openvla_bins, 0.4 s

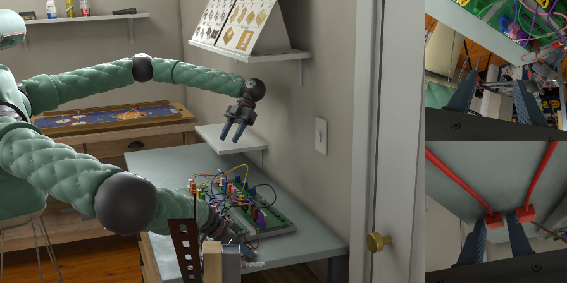R 107 331 1456, 70 59 39, -30 -25 92, 29. L 58 -12 1723, -45 85 -27, 71 16 -68, 49. Base. Camera 745, -5 -96 -28

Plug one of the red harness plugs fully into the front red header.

128 128 128 128 128 128 0 128 128 128 128 128 128 113 128 128 128
